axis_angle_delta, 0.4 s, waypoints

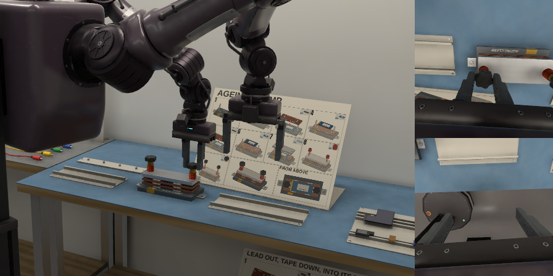R 410 -297 202, 0 0 -100, 31 -95 0, 110. L 500 -51 92, 0 0 -100, -22 98 0, 31. Base. Camera -566 -924 549, 76 59 -27, 62 -78 4

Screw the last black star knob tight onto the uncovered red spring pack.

right position: 0.0 0.0 0.0; rotation: -1.00 0.08 -0.04 0.1
left position: 0.0 -0.1 0.0; rotation: 0.03 0.00 -1.00 1.8; gripper: 4.6
base: 0.0 0.0 0.0
